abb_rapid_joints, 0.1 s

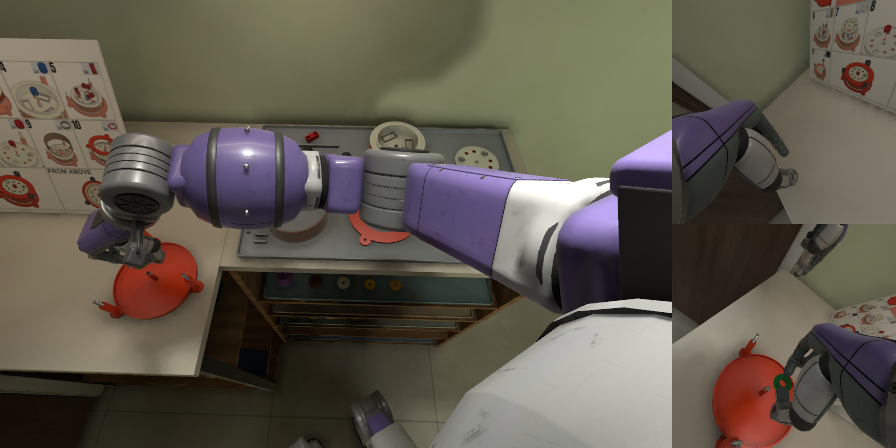R joints 70 8 -66 90 42 -65 7, 459 142 71, 0 -1 -100, 49 87 -1, 9, tips 17 30 107, 18 62 108, 6 45 64, -10 43 57. L joints 92 67 -84 108 41 -81 93, 511 364 133, 0 0 -100, -71 -71 0, 9, tips 15 -29 124, 15 -64 125, 7 -43 74, -10 -40 66. Torso joints 463. Base. Head -29 60. Camera 130 -32 533, 44 -25 -86, -49 -87 0
T_ROB_R: MoveAbsJ [69.8,8.5,-66.4,89.9,42.4,-65.4,7.3], vmax, fine, tool0;
T_ROB_R: g_MoveTo 8.7;
T_ROB_R: Set_thumb [17.4,29.7,107.2];
T_ROB_R: Set_index [18.0,62.3,108.0];
T_ROB_R: Set_middle [6.3,44.5,64.0];
T_ROB_R: Set_ring [-10.0,42.8,57.4];
T_ROB_L: MoveAbsJ [92.5,66.7,-84.4,108.0,41.0,-80.5,93.3], vmax, fine, tool0;
T_ROB_L: g_MoveTo 9.5;
T_ROB_L: Set_thumb [14.8,-29.1,124.0];
T_ROB_L: Set_index [15.2,-64.0,125.4];
T_ROB_L: Set_middle [6.7,-43.1,73.8];
T_ROB_L: Set_ring [-9.9,-40.0,66.0];
Set_torso [462.5];
Set_base [0.0,0.0,0.0];
Set_head [-29.2,59.6];

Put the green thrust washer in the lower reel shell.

T_ROB_R: MoveAbsJ [69.9,7.6,-66.6,88.5,42.9,-64.2,5.8], vmax, fine, tool0;
T_ROB_R: g_MoveTo 0.0;
T_ROB_R: Set_thumb [17.2,32.9,105.6];
T_ROB_R: Set_index [18.8,57.5,105.8];
T_ROB_R: Set_middle [6.3,44.6,64.0];
T_ROB_R: Set_ring [-10.0,42.9,57.4];
T_ROB_L: MoveAbsJ [92.5,66.8,-84.4,108.0,41.0,-80.5,93.3], vmax, fine, tool0;
T_ROB_L: g_MoveTo 8.9;
T_ROB_L: Set_thumb [14.9,-29.0,124.0];
T_ROB_L: Set_index [15.2,-63.5,125.4];
T_ROB_L: Set_middle [6.7,-43.2,73.6];
T_ROB_L: Set_ring [-9.9,-40.0,65.8];
Set_base [0.0,0.1,0.0];
Set_head [-29.3,59.6];
